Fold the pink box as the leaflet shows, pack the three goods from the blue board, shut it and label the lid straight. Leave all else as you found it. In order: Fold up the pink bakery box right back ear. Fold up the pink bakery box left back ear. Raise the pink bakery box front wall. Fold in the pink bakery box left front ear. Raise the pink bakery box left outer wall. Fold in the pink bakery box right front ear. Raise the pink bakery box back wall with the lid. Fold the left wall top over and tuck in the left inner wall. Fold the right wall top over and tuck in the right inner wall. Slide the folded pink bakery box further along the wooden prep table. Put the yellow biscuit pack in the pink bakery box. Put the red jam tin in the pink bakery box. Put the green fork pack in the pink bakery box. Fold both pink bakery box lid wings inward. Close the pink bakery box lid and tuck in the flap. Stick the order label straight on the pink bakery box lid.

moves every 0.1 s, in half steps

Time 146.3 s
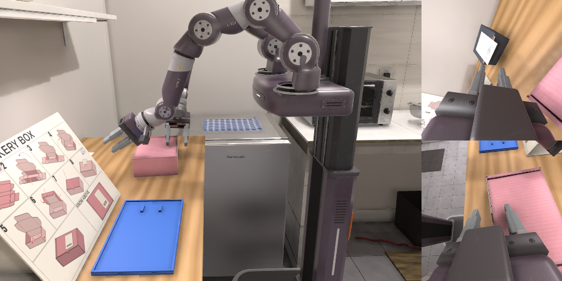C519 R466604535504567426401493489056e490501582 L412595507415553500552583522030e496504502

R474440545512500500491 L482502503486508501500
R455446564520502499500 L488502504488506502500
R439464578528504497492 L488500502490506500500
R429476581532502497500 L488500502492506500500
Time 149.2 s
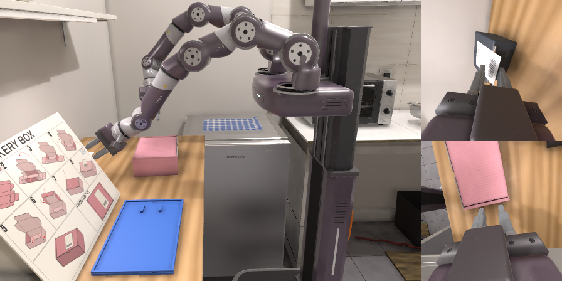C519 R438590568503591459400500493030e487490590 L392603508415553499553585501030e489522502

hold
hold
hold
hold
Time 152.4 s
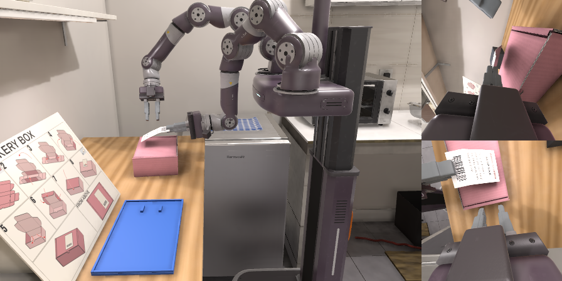C519 R438590568503591459400500493030e487490590 L456591543401511489511599501000e521517541

R502504458 L504512500
R503510422 L504528498500502498500
R504514402 L504536496500502496500
R504514404 L504534496
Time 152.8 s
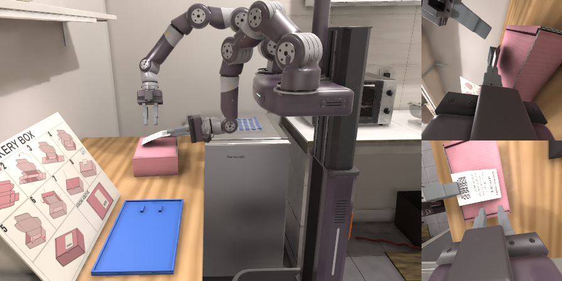C519 R438592555503591460400500493027e487492583 L457596543401512490512599501000e521521541

R505514412500498502500 L504530498500500496500
R505516424500498502497 L506526500
R504524442 L504514500
R504532460
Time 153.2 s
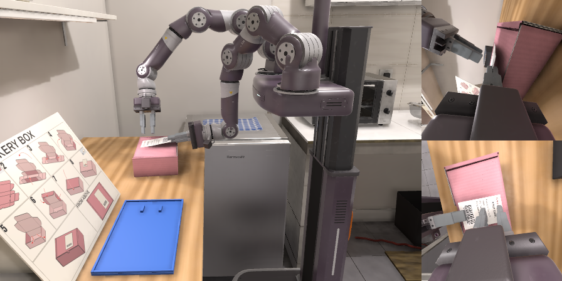C519 R439596539504592460400500492024e486496573 L457602543401514490514599501000e521526542

R503534478
R502532492500500504500
R502528498
R502524500
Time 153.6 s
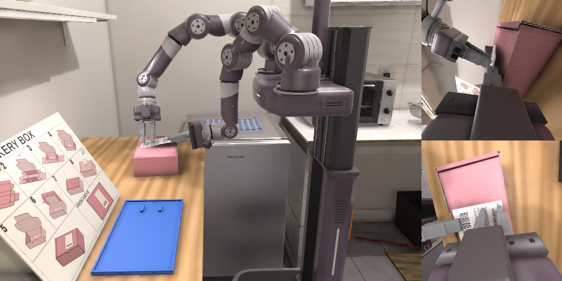C519 R439603537502592460400499492024e485501571 L457602543401514490514599501000e521526542

R502516498500502496500
R502514498500502492500
R502512498498500504500
R504510498497500518500 L504498500500500500510
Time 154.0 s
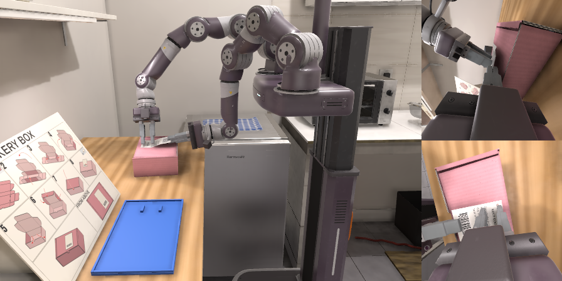C519 R439604537504591459400500492025e484503571 L457602543402514490514599501000e521526541

R504512500 L504494500500500500509
R504512500502500504500 L502490500500500498500
L500494498
L500498498500500498500
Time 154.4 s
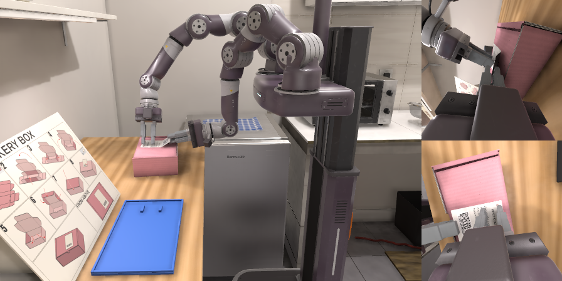C519 R439604537499591459400495492024e485501571 L457601543402516490516599502008e521524541

L508498500500504494500
L514496501501508486500
L518496499501510482500
L518496499501508482500
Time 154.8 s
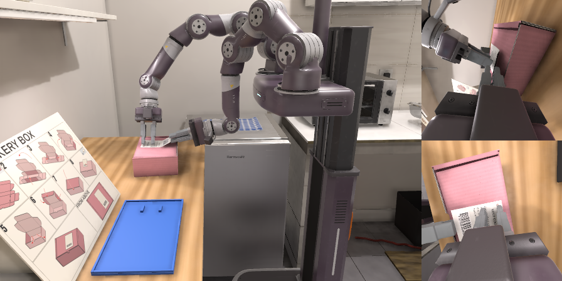C519 R439604537499591459400495492024e485501571 L459601543403522494522598501008e521519541

L518496499501508484500
R506506500e502506500 L518496501501510484505e507462484
R522490501500500496500 L518492495501510480500
R544474504500500492500 L521486485501508480509
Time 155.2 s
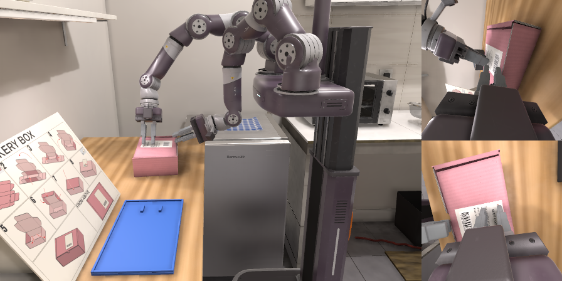C519 R440604537500591459400496492024e486500572 L463600543407536501536593499013e522511538

R556470504 L522466455501500480500
R562484504502500502500 L523448423501492482512
R554502504 L520436405501488482500
R538516503500500502500 L516438401501488484510
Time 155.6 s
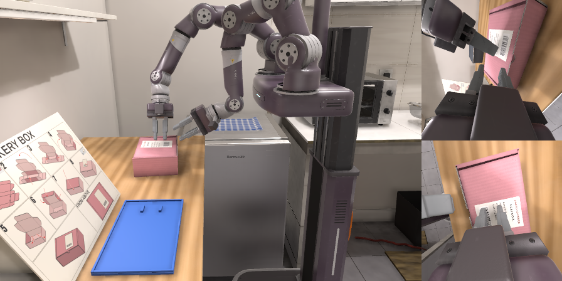C519 R451601538500591459400497492024e491492572 L467591530413549499549587501034e521494528

R520522501 L514442406501488484500
R510522500 L511448416501488486506
R504514500500498494500 L511456434498490490500
R502504500500498492500 L510468450498492494500
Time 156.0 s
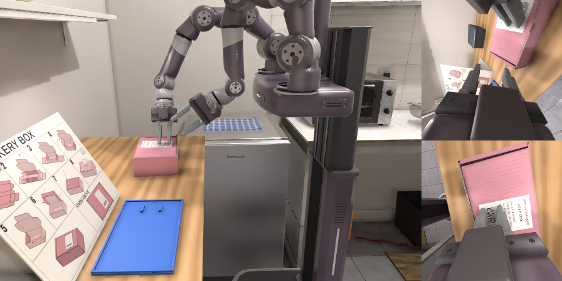C519 R454605538501591459400498492024e490494572 L470580513418557494557582505050e523478514

R504504500500500504500 L505482472
R504504500499502516500
R504504500499500514500
R504504500500500506500 L500498500500500500500
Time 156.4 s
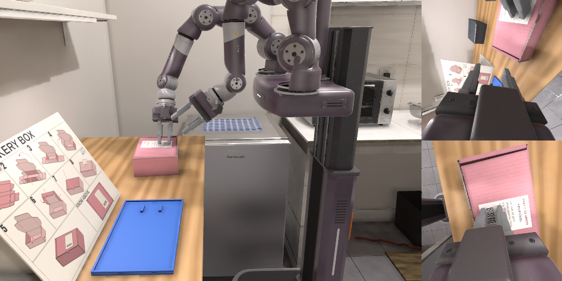C519 R454604538496591459401492492024e492493572 L471578510419558492558581506050e524476511

hold
hold
R504506500
hold
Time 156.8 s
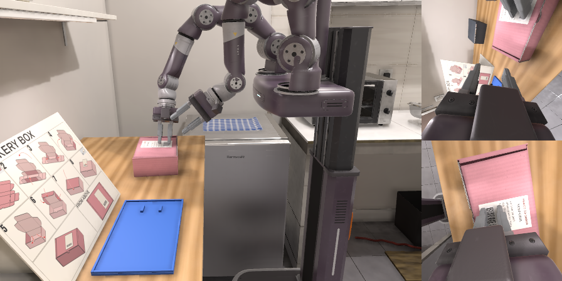C519 R454604538495591459401491492024e492493572 L470578509419559492558581506050e524476511

R502488508500500494508
R495458524501500486500
R486440547503500486510
R481446573502500490500
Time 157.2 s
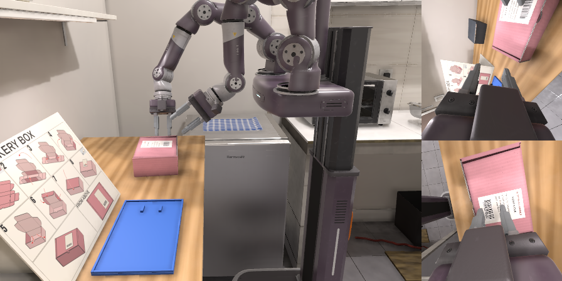C519 R452596545502591459400499492036e491489575 L470578509419559492558581506050e524476511

R481460587500500496505
R476466591
R474466593500498500504
R476466593
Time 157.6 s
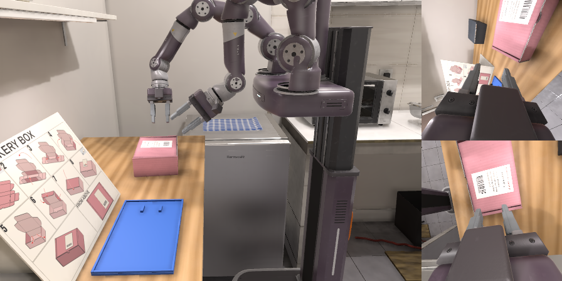C519 R446590564503591459400500492045e491485587 L470578510419559492558581506050e524476511

R479470587502500500503
R479472577
R483476565
R488480552
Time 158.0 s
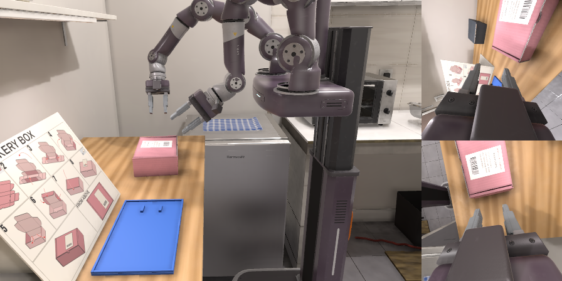C519 R442584579503591459400500492048e491485596 L470578510419559492558581506050e524476511

R493488532
R497494514
R502496502500500500503
hold
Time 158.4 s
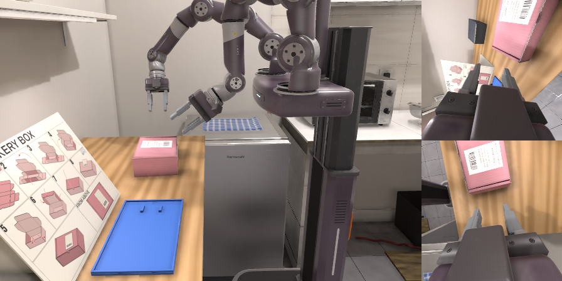C519 R441584582503591459400500492051e491485598 L470578510419559492558581506050e524476511

R502498498
hold
hold
hold
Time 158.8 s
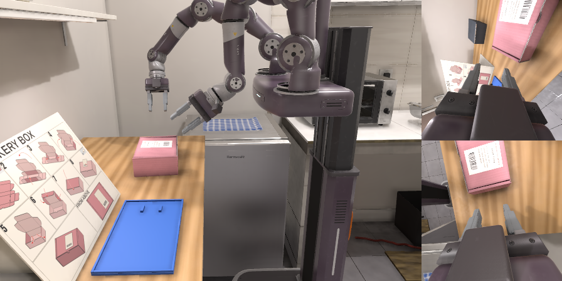C519 R441584582503591459400500492051e491485598 L470578510419559492558581506050e524476511

hold
hold
hold
hold
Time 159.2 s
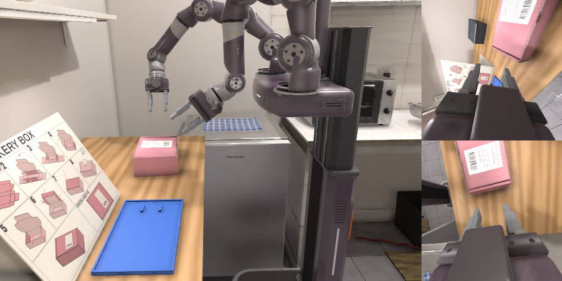C519 R441584582503591459400500492051e491485598 L470578510419559492558581506050e524476511

done
